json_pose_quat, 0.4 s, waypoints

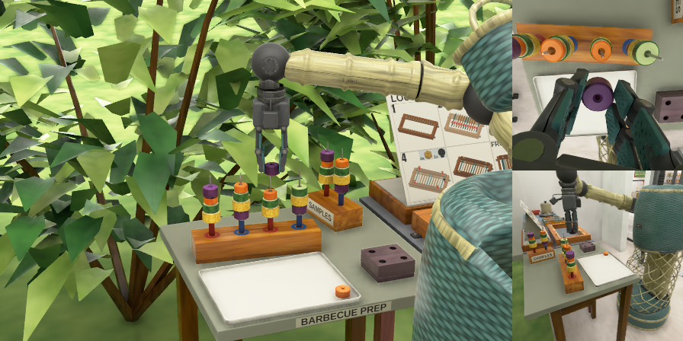R 769 160 243, -1 0 -100, -36 -93 1, 33. Camera -918 760 891, 89 -30 -35, -32 -95 -1
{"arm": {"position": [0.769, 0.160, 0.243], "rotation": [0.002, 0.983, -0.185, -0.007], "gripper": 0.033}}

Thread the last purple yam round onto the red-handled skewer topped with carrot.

{"arm": {"position": [0.809, 0.149, 0.245], "rotation": [0.002, 0.983, -0.186, -0.002], "gripper": 0.027}}
